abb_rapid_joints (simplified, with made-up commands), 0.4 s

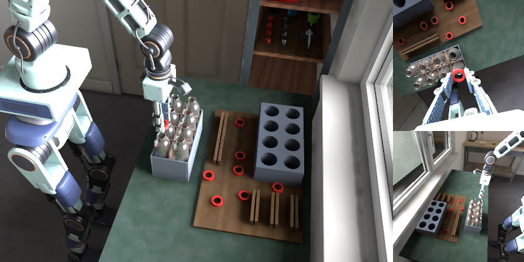R joints 11 17 4 124 -1 39 -2, 413 -51 251, 0 1 -100, -9 -100 -1, 35. Torso joints 452. Base. Camera 669 -811 1101, -13 65 -75, 98 21 1
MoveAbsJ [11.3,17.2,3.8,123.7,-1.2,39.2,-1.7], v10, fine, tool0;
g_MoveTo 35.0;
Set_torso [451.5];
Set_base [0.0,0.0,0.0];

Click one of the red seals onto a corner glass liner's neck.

MoveAbsJ [11.2,17.7,3.8,123.8,-1.4,38.5,-1.6], v20, fine, tool0;
g_MoveTo 25.7;
Set_base [-0.1,-0.2,0.0];
